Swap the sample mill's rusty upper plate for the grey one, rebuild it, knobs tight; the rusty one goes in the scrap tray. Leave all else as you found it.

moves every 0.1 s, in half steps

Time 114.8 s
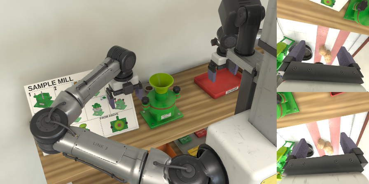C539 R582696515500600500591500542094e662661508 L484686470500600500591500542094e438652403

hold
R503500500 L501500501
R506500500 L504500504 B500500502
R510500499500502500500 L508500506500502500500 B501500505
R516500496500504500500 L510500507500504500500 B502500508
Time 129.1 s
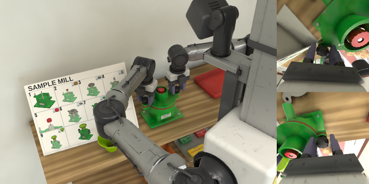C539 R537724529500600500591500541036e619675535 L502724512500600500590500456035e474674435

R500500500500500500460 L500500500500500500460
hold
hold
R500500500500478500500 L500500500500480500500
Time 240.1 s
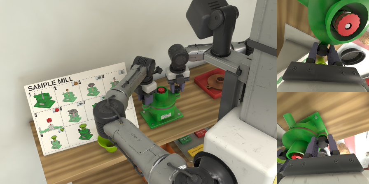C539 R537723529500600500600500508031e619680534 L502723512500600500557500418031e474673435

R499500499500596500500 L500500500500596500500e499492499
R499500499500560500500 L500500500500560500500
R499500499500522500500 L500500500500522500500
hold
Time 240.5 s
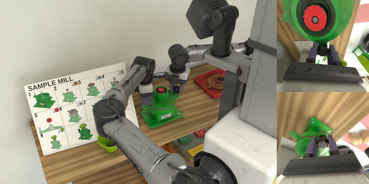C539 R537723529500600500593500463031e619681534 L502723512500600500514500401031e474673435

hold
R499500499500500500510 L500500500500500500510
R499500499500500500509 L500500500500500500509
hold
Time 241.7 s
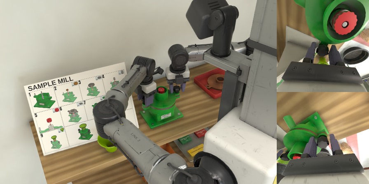C539 R537723529500600500598500521040e619680534 L502723512500600500567500426040e474674435

R499500501499396499500 L500500500500396500500
R499500501500398500500e499490501 L501500501500396500500
R500500500500398500500 L501500501500398500500
R501500501500398500500 L501500501500398500500
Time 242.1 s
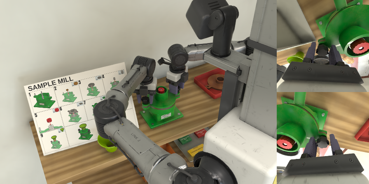C539 R537723529500600500555500583040e618679535 L502723512500600500600500493040e474674435

R500500500500398500500 L500500500500398500500
R499500499500398500500 L499500501500398500500e501498501
R499500499500396500500 L499500501500398500500
R499500501500396500500e499490501 L500500500500396500500
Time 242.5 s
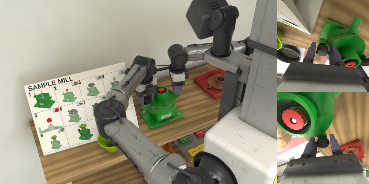C539 R537723529500600500481500598040e618678535 L502723512500600500576500565040e474674436

R499500501500398500500 L500502500500396500500
R500500500500406500500 L500500500500404500500
R500500500500440500500 L500500500500440500500
R500500500500478500500
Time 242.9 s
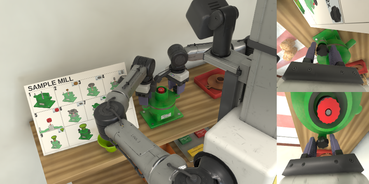C539 R537723529500600500433500574040e618677535 L502724512500600499530501595040e475676436

hold
hold
R500500500500500500460 L500498500500500500460
hold
L500500500
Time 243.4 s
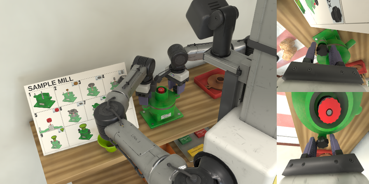C539 R537723529500600500432500574040e618677535 L502723512500600499530501595040e475676436

hold
hold
hold
R500500500500508500500 L500500500500506500500
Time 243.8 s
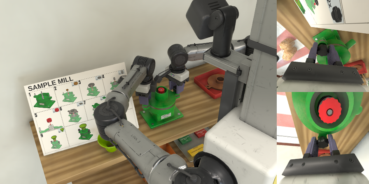C539 R537723529500600500433500574031e618677535 L502723512500600499531501595031e475676436

R500500500500544500500 L500500500501542499500e497492500
R500500500500580500500 L500500500501582499500
R500500500500598500500e500500500 L500500500500600500500
R500500500500602500500 L500500500500602500500
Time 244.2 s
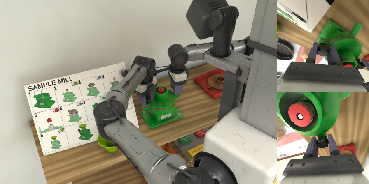C539 R537723529500600500485500599031e618678535 L502723512500600499579500562031e474675436

R500500500500604500500 L500500500501602499500
R500500500500602500500 L500500500501602499500e499494501
R500500500500602500500 L500500500500604500500
R500500500500604500500 L500500500500604500500
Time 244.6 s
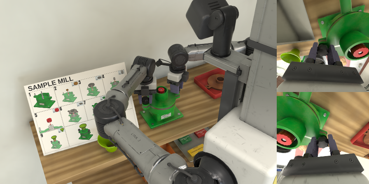C539 R537723529500600500558500581031e619679535 L502723512500600500599500490031e474674435

R500500500500604500500e500500500 L500500500500604500500
R500500500500604500500 L500500500500602500500
R500500500500602500500 L500500500500602500500e499494499
R500500500500602500500 L500500500500604500500
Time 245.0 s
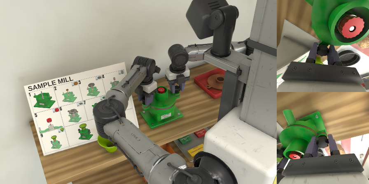C539 R537723529500600500598500518031e619680534 L502723512500600500564500423031e474673435

R500500500500604500500 L500500500500604500500
R499500499500596500500 L500500500500596500500
R499500499500560500500 L500500500500560500500
R500500500500522500500 L500500500500522500500
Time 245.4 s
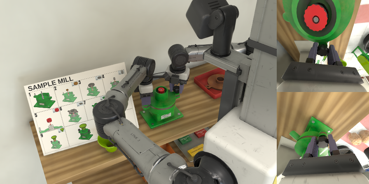C539 R537723529500600500593500463031e619681534 L502724512500600500514500401031e474673435

hold
hold
R500500500500500500510 L500500500500500500510
R500500500500500500509 L500500500500500500509
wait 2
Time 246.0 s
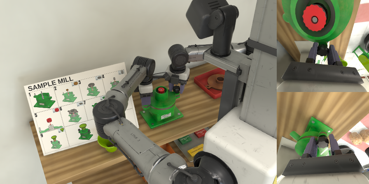C539 R537723529500600500593500463040e619681534 L502724512500600500514500401033e474674435

hold
hold
R500500500500492500500 L500500500500492500500
R500500500500458500500 L500500500500456500500e500496500
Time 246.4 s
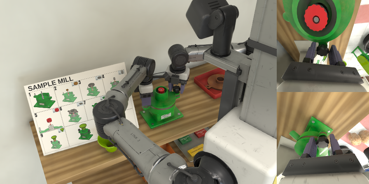C539 R537723529500600500595500468040e619681534 L502724512500600500520500402040e474674435

R500500500500420500500 L500500500500420500500
R499500501500400500500 L501500501500402500500
R499500501500398500500e499488501 L501500501500398500500e501500504
R500500500500398500500 L500500500500396500500
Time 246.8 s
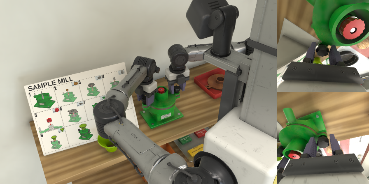C539 R537723529500600500592500539040e619680534 L502724512499600500580500440040e474674435

R501500501500396500500 L500500500500396500500
R500500500500396500500 L500500500501398499500e500500503
R500500500500398500500 L500500500500398500500
R499500501500398500500 L499500501500398500500
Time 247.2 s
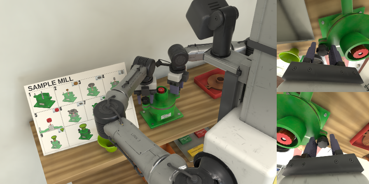C539 R537723529500600500538500592040e619679535 L502723512500600500599500513040e474674435

R499500501500396500500e499490501 L501500501500396500500
R500500500500398500500 L500500500500396500500
R500500500500398500500 L500500500500398500500e501502501
R500500500500396500500 L499500501500398500500
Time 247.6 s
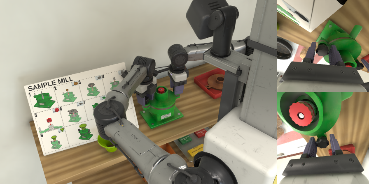C539 R537723529500600500463500593040e618678535 L502724512500600500562500578040e474675436

R499500499500404500500 L499500501500404500500
R500500500500440500500 L500500500501440499500
L500500500500478500500
hold
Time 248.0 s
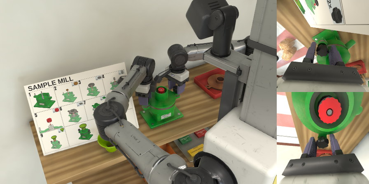C539 R537723529500600500432500574040e618677535 L502724512500600499530501595040e474676435

hold
R500500500500500500460 L500500500501502499460
hold
L500500500500500500500
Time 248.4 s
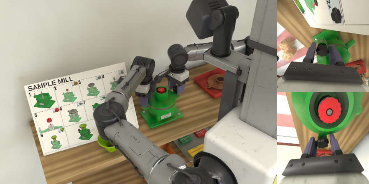C539 R537723529500600500432500574035e618677535 L502724512500600500531500595037e474676435

hold
hold
hold
R500500500500508500500 L500500500500506500500e500492503
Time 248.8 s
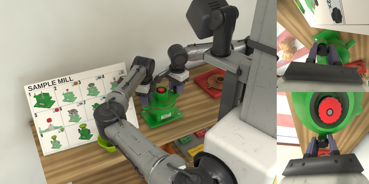C539 R537723529500600500433500574031e618677535 L502724512500600500531500595031e474676435

R500500500500544500500 L500500500500542500500e500490503
R500500500500580500500 L501500499500582500500
R500500500500598500500e500498500 L501500499500600500500
R500500500500602500500 L501500499500602500500
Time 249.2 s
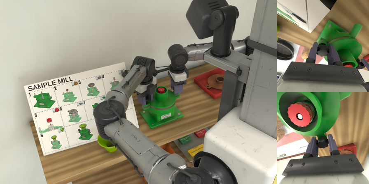C539 R537723529500600500485500599031e618678535 L502724512500600500579500562031e474675435

R500500500500604500500 L501500499500602500500
R500500500501604499500 L501500499500602500500e499494499
R500500500501602499500 L500500500500604500500
R500500500500602500500 L500500500500604500500
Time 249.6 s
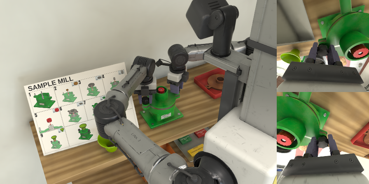C539 R537723529500600500558500581031e619679535 L502724512500600500599500490031e474674436

R500500500500602500500e500502500 L499500499500602500500
R500500500500604500500 L499500499500602500500e496494496
R500500500500604500500 L499500499500604500500
R500500500500604500500 L499500499500604500500
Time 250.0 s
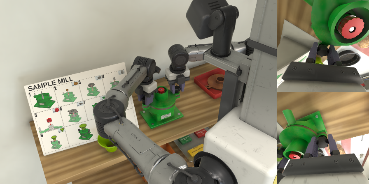C539 R537723529500600500598500518031e619680534 L502724512500600500564500423031e474673435

R500500500500602500500 L499500499500604500500
R500500500500596500500 L499500499500596500500e497496497
R500500500500560500500 L497500500500560500500
R500500500500522500500
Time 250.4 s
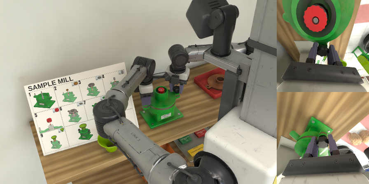C539 R537724529500600500593500463031e619681534 L502724512500600500514500401031e474673435

hold
L499500501500500500500
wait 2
R500500500500500500510 L497500500500498500510
R500500500500500500509 L497500500500498500509
hold
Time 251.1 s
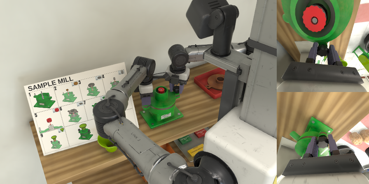C539 R537724529500600500593500463031e619681534 L502724512500600500514500401031e474673435

hold
L500500500
hold
R500500500500492500500 L503500500500494500500
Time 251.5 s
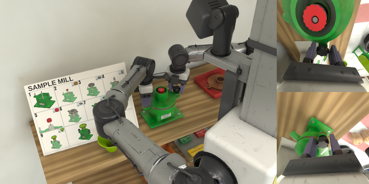C539 R537724529500600500593500463040e619681534 L502724512500600500515500401040e474673435

R500500500500458500500 L500500500500458500500
R500500500500420500500 L500500500500418500500e500498500
R499500501500400500500 L500500500500400500500
R499500501500398500500e500486503 L501498501500398500500
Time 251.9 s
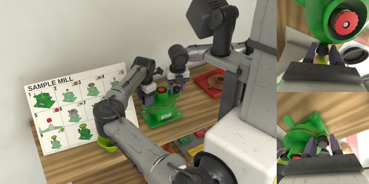C539 R537724529500600500598500522040e619681534 L502724512500600500567500426040e474673435

R500500500500398500500 L501500501500398500500
R501498501500396500500 L501500501500398500500e501500501
R500500500500396500500 L500500500500398500500
R499500501500398500500 L499500501500396500500
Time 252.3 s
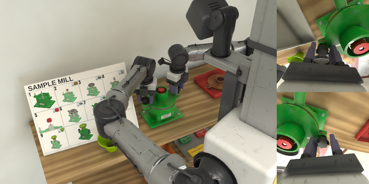C539 R537724529500600500555500583040e619679535 L502724512500600500600500493040e474674436

R499500501500398500500 L500500500501396499500
R500500500500398500500 L500500500500398500500e500500500
R499500499500398500500 L500500500500398500500
R499500499500396500500e499488501 L500500503500396500500
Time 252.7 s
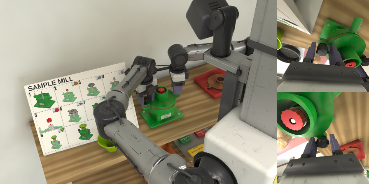C539 R537723529500600500482500598040e618678535 L502724512500600500576500565040e474674436

R500500500500396500500 L500502500500396500500
R500498500500404500500 L500500500500404500500
R500500500500440500500 L500500500500440500500e500500500
hold
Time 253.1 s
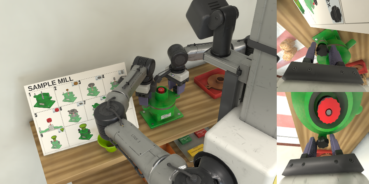C539 R537723529500600500432500574040e618677535 L502724512500600500530500595040e475676436

hold
hold
R500500500500500500460 L500500500500500500460
hold
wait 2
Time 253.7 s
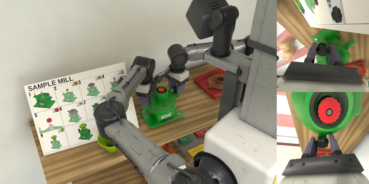C539 R537723529500600500432500574033e618677535 L502724512500600499530501595032e475675436

hold
hold
R500500500501508501500 L500500500500508500500
R500502500501542501500 L500500500501544499500
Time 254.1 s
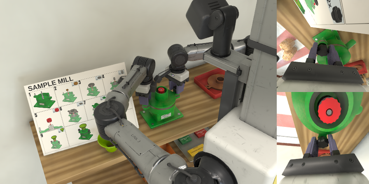C539 R537723529500600500434500575031e618677535 L502724512500600499532501595031e475675436

R500502500500580500500 L500500500501580499500
R501502501500600500500 L500500500500598500500e499492499
R501502501500604500500 L500500500500602500500
R500502500500604500500e500500500 L500500500501604499500
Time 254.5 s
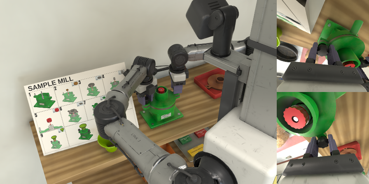C539 R537723529500600500495500600031e619679535 L502724512500600500584500554031e474674436

R500502500500602500500 L500500500501604499500
R500502500500602500500 L500500500500602500500
R500502500500604500500 L500500500500602500500e499494499
R500502500500604500500 L500500500500604500500
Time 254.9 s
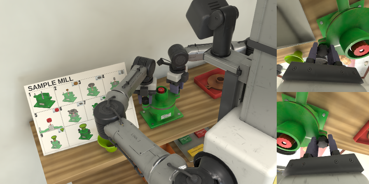C539 R537723529500600500566500575031e619679535 L502724512500600500598500480031e474674435

R500502500500602500500 L500500500500604500500
R500502500500602500500e500502500 L500500500500602500500
R500502500500602500500 L500500500500602500500
R500502500500604500500 L500500500500604500500e499494499
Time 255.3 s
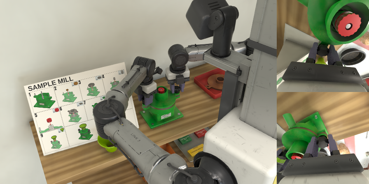C539 R537723529500600500600500508031e619680534 L502724512500600500557500418031e474674435

R499502499500596500500 L500500500500596500500
R499502499500560500500 L500500500500560500500
R500500500500522500500 L500500500500522500500
hold
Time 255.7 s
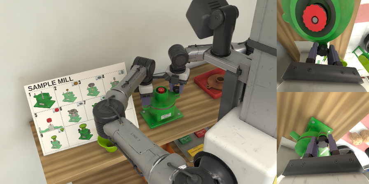C539 R537723529500600500593500463031e619681534 L502724512500600500514500401031e474673435

hold
R500500500500500500510 L500500500500500500510
R500500500500500500509 L500500500500500500509
hold
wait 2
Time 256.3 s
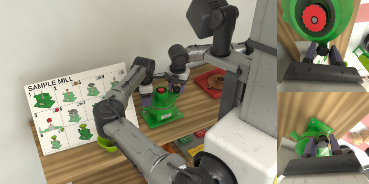C539 R537723529500600500593500462040e619681534 L502724512500600500514500401040e474673435

hold
R500500500500492500500 L500500500500492500500
R500500500500456500500 L500500500500456500500
R500500500500420500500 L500500500500420500500e500498500
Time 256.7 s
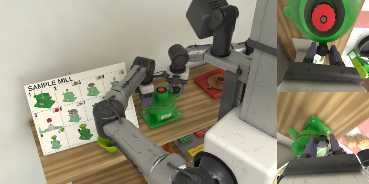C539 R537724529500600500599500484040e619681534 L502724512500600500535500406040e474674435

R500500500500402500500 L501500501500402500500
R499500501500398500500e499490501 L501498501500398500500
R499500501500396500500 L500500500500396500500
R500500503500396500500 L500500500500396500500e500500500
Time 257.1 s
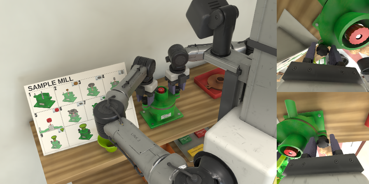C539 R537723529500600500582500557040e619679534 L502724512500600500590500457040e474674435

R500502500500398500500 L500502500500398500500
R500500500500398500500 L500500500500398500500
R500498500500396500500e499488501 L499500501501396499500e500502500
R500500500500396500500 L499500501501396499500
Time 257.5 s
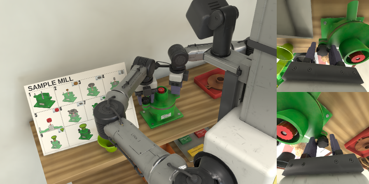C539 R537723529500600500519500598040e619679535 L502724512500600500595500532040e474674435

R499500501500398500500 L500500500500398500500
R500502500500398500500 L500500500500398500500
R499500499500398500500 L501500501500398500500e503500503
R499500499500404500500 L499500501500404500500
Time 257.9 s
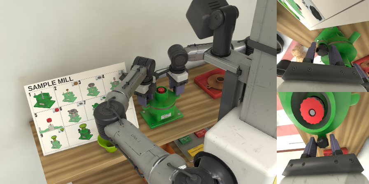C539 R537724529500600500447500585040e618678535 L502724512500600500547500588040e474675435

R500498500500440500500 L499500501500440500500
R500500500500478500500 L500500500500478500500
R500500500
hold
